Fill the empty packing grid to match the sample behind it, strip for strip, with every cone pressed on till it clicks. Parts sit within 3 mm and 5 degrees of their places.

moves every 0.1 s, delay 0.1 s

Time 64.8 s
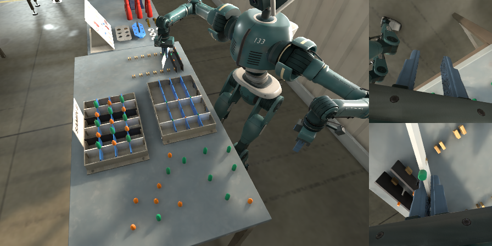C550 R469705546500600501401499516004e515653608 L611689373500600500441500419032e678657399

R504500454500528499500
R504501455500528499500
R504501455500528500500
R504500455500527500500
R504500454500527500500
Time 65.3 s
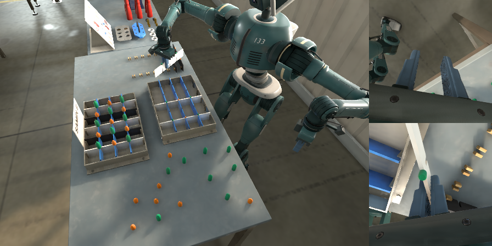C550 R471706522501600502422500562004e495644595 L611689373500600500441500419032e678657399

R504501454500528500500
R504501455500528500500e473486457
R504500457500526499500e478486460
R502502466500521500500
R502505476500515500500
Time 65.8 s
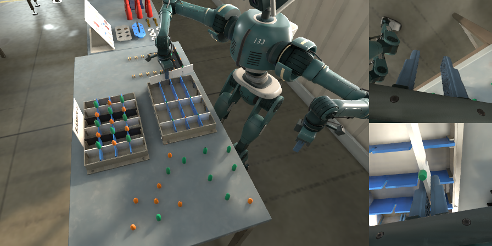C550 R474707497502600502463499593004e478636570 L611689373500600500441500419032e677658399

R501507488
R500507497500502500500
R500505500
hold
hold
